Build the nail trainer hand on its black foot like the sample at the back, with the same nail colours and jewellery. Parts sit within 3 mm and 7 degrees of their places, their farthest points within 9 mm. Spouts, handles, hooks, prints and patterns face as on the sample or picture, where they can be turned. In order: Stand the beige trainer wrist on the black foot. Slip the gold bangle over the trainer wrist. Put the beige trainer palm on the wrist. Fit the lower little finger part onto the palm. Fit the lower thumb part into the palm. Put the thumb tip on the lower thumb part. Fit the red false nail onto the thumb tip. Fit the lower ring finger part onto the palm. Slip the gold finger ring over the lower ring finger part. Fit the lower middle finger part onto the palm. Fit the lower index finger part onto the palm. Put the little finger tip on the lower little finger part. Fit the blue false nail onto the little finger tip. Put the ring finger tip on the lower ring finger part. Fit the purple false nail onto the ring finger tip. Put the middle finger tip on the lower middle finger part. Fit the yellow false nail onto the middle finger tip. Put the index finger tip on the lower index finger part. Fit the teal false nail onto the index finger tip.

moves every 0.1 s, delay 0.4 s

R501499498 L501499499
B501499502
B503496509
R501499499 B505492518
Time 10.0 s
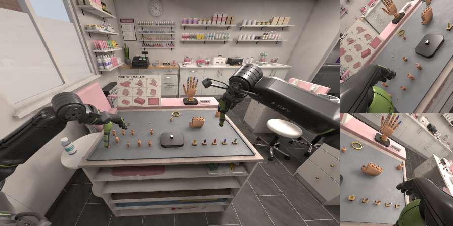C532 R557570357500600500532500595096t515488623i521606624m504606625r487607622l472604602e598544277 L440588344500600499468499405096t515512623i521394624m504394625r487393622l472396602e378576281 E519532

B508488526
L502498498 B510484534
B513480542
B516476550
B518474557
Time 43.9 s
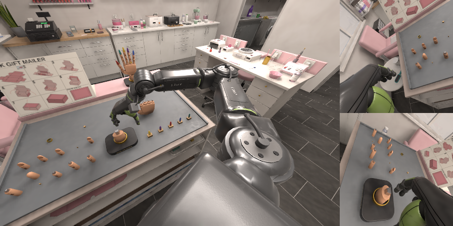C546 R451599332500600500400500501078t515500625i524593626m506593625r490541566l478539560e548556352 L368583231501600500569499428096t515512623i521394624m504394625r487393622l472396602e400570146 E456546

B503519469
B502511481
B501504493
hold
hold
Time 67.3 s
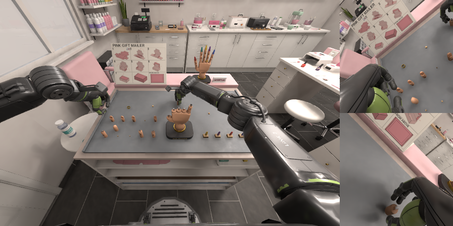C546 R514625400500600500481500598027t515525625i524567626m507567625r490541566l479539560e562568312 L430588338500600499501499400005t518468606i518438608m507457574r490460566l479461560e372548265 E499546

Rt502523491i498489495m499489494r500500497l501500497
Rt502520492i498491496m499490495
Rt501519494i498490497m500490496r500500497l501501497
Rt502521492i498488496m500488495r500500497l501501497
Rt502523492
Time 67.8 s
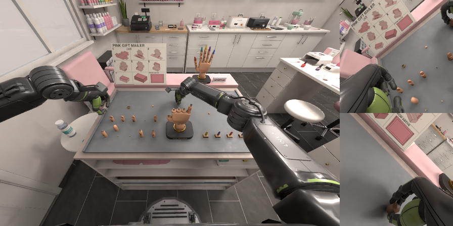C546 R514626400500600500481500598013t515532624i524559626m506561625r490541565l478539559e561568312 L430588338500600499501499400005t518468606i518438608m507457574r490460566l479461560e372548265 E499546

Rr500500497l500500498 Lt500503505i499496505m499500505
Rl500500498 Lt500514514i498482515m499495523
Rr500501497l500500498 Lt500530518i502467517m498473544
Lt499538512i505466511m499448545
Rr500501498l500501498 Lt499529504i505478502m500448527
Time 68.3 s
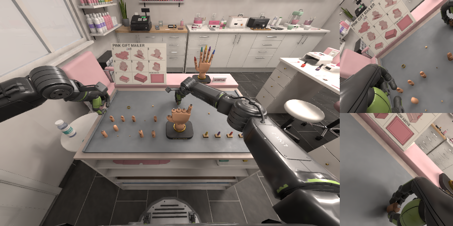C546 R514626400500600500481500598012t515533624i524559625m507560625r490541561l479540555e561568312 L430588338500600499501499400005t518468606i518438608m507457574r490460566l479461560e372548265 E499546

Lt498516498i505491499m503462507
Li503495499m502481500
Rr499501499l500501499 Li502496499
Lt499501500
Rt501520493i498490496m499489495
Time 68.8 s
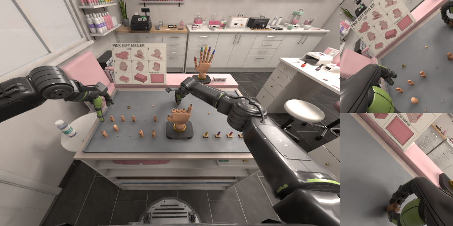C546 R514626400500600500481500598012t515533624i524559625m507560625r490542557l479540552e561568312 L430588338500600499501499400091t517509624i521398625m505406626r490460566l479461560e372548265 E499546

Rt501518494i498491497m499490496r500501499 Lt500494501i500503501m500504499
R501492499t500516494i498492497 L501500499500503500500t500484501i500512501m500512499
R500484498500499500500t500516495m499491497 L501501499500506500500t500485501m500511500
R490479493500496500500t500515495 L500503500500510500500t500488500i500512500m500513500
R478478487500493500500t501515495 L499506501501514500500i500509500m500506501
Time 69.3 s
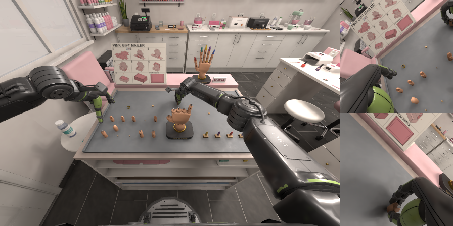C546 R514626400500600500481500598012t515532624i524558625m507560625r490542556l478542551e561568312 L430588338500600499501499400096t515512623i524394624m506394626r490460566l479461560e372548265 E499546

R465481481500489500500i499493498 L498508501500516500500i500505500m500505500
R456487477500486500500 L498508501500518500500t500497500i500499500m500501500
R453494475500485500500 L499508501500519500500t500493500i500501500m500503500r500500499l500500499
R454500475500485500500 L500508501500518500500t500498500i500501500m500501500r500499500l500501500
R456506476500486501500 L500507501501518500500t500494500i500505500m500504500r500500499l500500499
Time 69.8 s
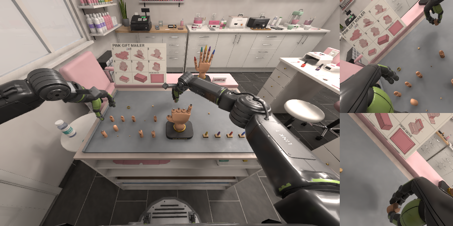C546 R507617397501600501474499596012t515532624i523558625m506560625r490543556l478542551e562565313 L429590339500600499483499402068t515494624i523412626m506409625r490460566l479461560e371549262 E499546

R457510476500486501500t501514496m500492496 L499507501501519500500t500504500i500501500m500502500r500500501l500500501
R461512479500487500500 L499507501500519500500
R467511482500489500500 L499508501500519500500
R478509487500493501500 L499508501500518500500
R488508492500496501500 L500508501500518500500
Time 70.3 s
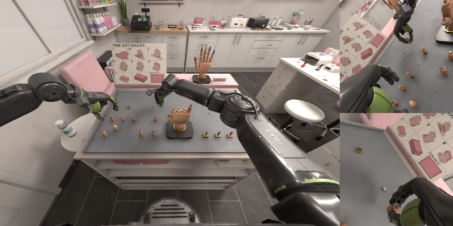C546 R482618384501600501448500585012t515532624i524558626m506560626r490543556l478542551e554564313 L429595340500600499449499414060t515488624i523414626m506413625r490460565l479461559e370552260 E499546

R496505496 L500507501500519500500l500500499
L499508501500519500500e504501511
L499508501500519500500
L499507501501519500500
L499508501501519500500
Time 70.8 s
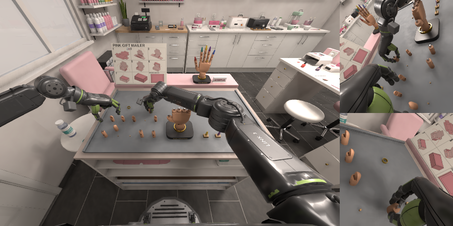C546 R468624377500600501435500576012t515532624i524558625m506560625r490543556l478542551e545568312 L428600341500600499422499437064t515493624i523413626m506414625r490460566l479461560e371554262 E499546

L499508501500518500500
L499508501500518500500
L499508501500519501500
L499508501500519501500
L499508501500519500500
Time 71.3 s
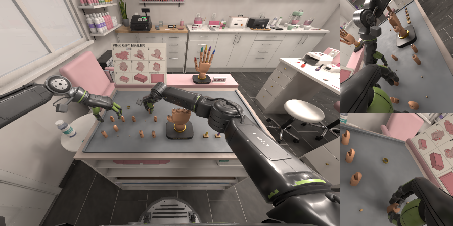C546 R468624377500600501436500576012t515532624i524558625m506560625r490543556l478542551e545569312 L427605342501600499405501469064t515493624i523413626m506414625r490460566l478461559e374556268 E499546

L499507501500518500500
L499507501500518500500
L500507501500516500500e512502515
L500506500501513500500e510501514
L500507500501509501500e507502508
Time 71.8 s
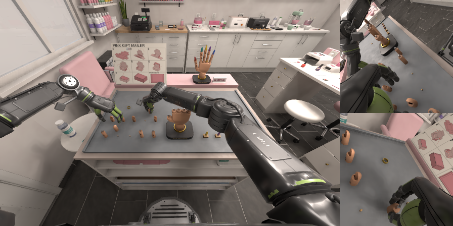C546 R468624377500600501436500576012t515532624i524558625m506560625r490543556l478542551e545569312 L426610343501600499400501504064t515493624i523413626m506414625r490460566l478461559e379559277 E499546

L501509499500504501500
L500506499
hold
hold
hold
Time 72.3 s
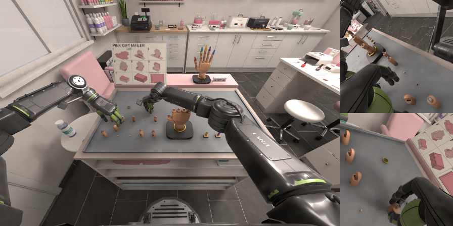C546 R468624377500600501436500576012t515532624i524558625m506560625r490543556l478542551e545569312 L425615344501600499404501528064t515493624i523413626m506414625r490460566l478461559e384560283 E499546

hold
L502498499
L503498499
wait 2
L501498498
hold
R501500498
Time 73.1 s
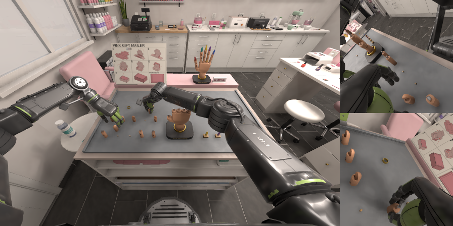C546 R468624377500600501436500576012t515532624i524558625m506560625r490543556l478542551e545569312 L425616344500600499404501528064t515493624i523413626m506414625r490460566l478461559e384561284 E499546

R501502498500500501500
R501504498
R501505498500500501500
R501504498500500501500 L501499499
R502502499
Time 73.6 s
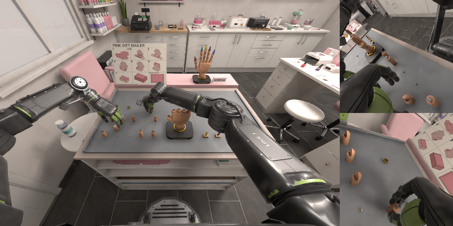C546 R468624377500600501435499576012t515532624i524558625m506560625r490543556l478542551e545569312 L425616344500600499404501528064t515493624i523413626m506414625r490460566l478461559e384561284 E499546

hold
hold
Rt501509498i499496499m499495498
Rt500501500i500499500m500499500
Rt500498500i500502500m500502500
Rt500496500i500504500m501504500
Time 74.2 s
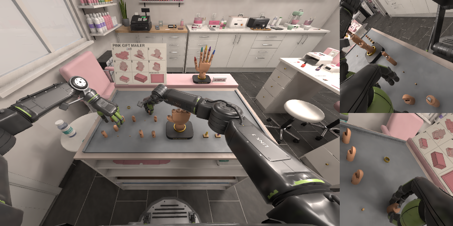C546 R468627377498600501436499576012t515532624i524558625m506560625r490543556l478542551e545570312 L425616344500600499404501528064t515493624i523413626m506414625r490460566l478461559e384561284 E499546

R501499498t500493500i500511500m500508500r500499501l500499501
Rt500489500i500515500m500513500r500499502
Rt500493500i500511500m500509500r500498506l500499504
Ri500505500m500505500r500499504l501499504
Rr500497505l501499506
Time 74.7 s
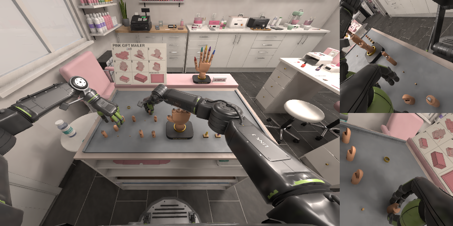C546 R468627377499600500436499576019t515528624i524561626m507563625r490543556l478542551e545570311 L425616344500600499404501528064t515493624i523413626m506414625r490460566l478461559e384561284 E499546

Rr500498504
Rl500499504
Rr500500502l500500502
hold
Rt501501500r500501501
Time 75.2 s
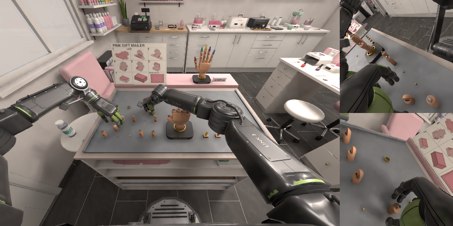C546 R468627377499600500436499576038t514520624i524574626m507573625r490540562l479540556e545570311 L425616344500600499404501528064t515493624i523413626m506414625r490460566l478461559e384561284 E499546

R501496499r500501501
R501489499r500501501
R502478498 L503498501
R504466497 L509498505500498500500
R510459495500502500500 L518498510500495500500
R523460491500505500500 L527498517500491500500
R534463487500507500500 L534498524500489500500
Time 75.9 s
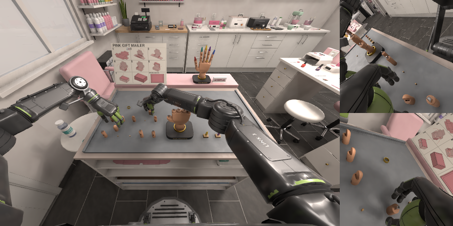C546 R468625377499600501435499576038t515521625i524574626m507573625r490540566l478539559e545569312 L425616344500600499404501528064t515493624i523413626m506414625r490460566l478461559e384561284 E499546

R539465485500507500500 L539497527500488500500e523500521
R539466484499508500500e537486497 L541497528501487500500e525496523
R539466484499508500500 L541497528501486501500e527498522
R539466484499508499500 L541497528501486501500e529500520
R539465484499508499500 L541497528501487500500e533501521
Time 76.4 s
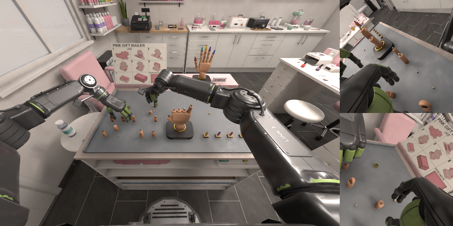C546 R477605373499600501441498581038t515521624i524574626m507573625r490540566l478539559e559559314 L436616352501600498401501517064t515493624i523413626m506414625r490460566l478461559e390562290 E499546

R539468483499508499500 L537498526501488500500e533501519
R540472484499508500500 L531499521501490500500e528499514
R541475484500508500500 L523501515501493500500
R543480482499509499500 L513504508500496500500
R543484482499509499500 L504506502
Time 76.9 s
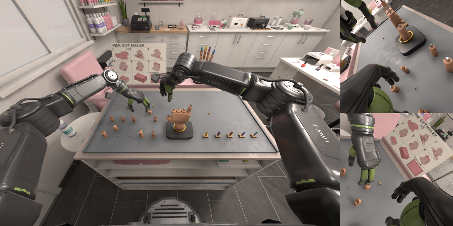C546 R497587365499600501454498589038t515521624i524573626m507573625r490540566l478539559e579550310 L458615368500600499400500491064t515493624i523413626m506414625r490460566l478461559e405561302 E499546

R544489482499509499500
R546494481499510499500
R547499481500510500500
R548502481500510500500
R548504481499510499500
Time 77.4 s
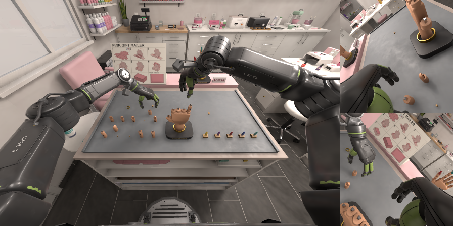C546 R520575356500600501469499595038t515521624i524573626m507573625r490540566l478539559e597544300 L468617376500600498402499480064t515493624i523413626m506414625r490460566l478461559e415561306 E499546

R545508481499509499500
R539513483499508499500
R530520487499506499500
R521528491500505500500
R513534494500503500500
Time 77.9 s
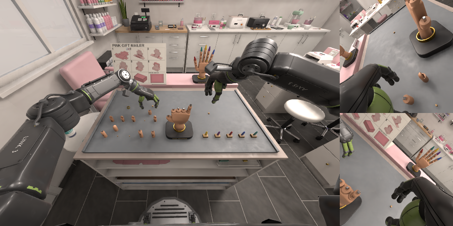C546 R546575346500600501488499599038t515521624i524573626m506573625r490540566l478539559e615546284 L468617376500600499402500480064t515493624i523413626m506414625r490460566l478461559e415562306 E499546

R506534496
R501530498
R499521499
R499513499
hold
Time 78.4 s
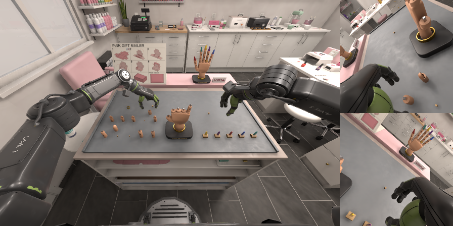C546 R562588340500600500499500600038t515521624i524573626m506573625r490540566l478539559e624552270 L468617376500600499402500480064t515493624i523413626m506414625r490460566l478461559e415562307 E499546

hold
R499498499
hold
hold
hold
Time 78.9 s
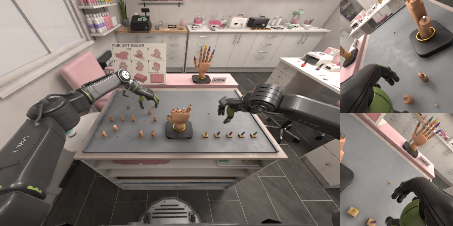C546 R563599340501600500499500600038t515521624i524573626m506573625r490540566l478539559e625555269 L468617376500600499402500480064t515493624i523413626m506414625r490460566l478461559e415562307 E499546

R498499499 L498499499
R497498499
L498500499
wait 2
L500504498501502500500t500497500i500502500m500502500
L500511498501504500500t500488500i500511500m500512500
L499517498t500488500i500511500m500512500
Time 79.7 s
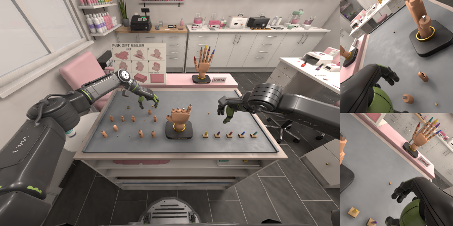C546 R562599340501600500499500600038t515521624i524573626m506573625r490540566l478539559e625555269 L468617376500600499402500480064t515493624i523413626m506414625r490460566l478461559e415562307 E499546

L499519498500502500500t500489500i500512500m500512500
L499516499t500490500i500513500m500513500
L500510499501501500500t500491500i500513500m500512500
L499505498t500491500i500513500m500512500
Lt500490500i500506500m500506500
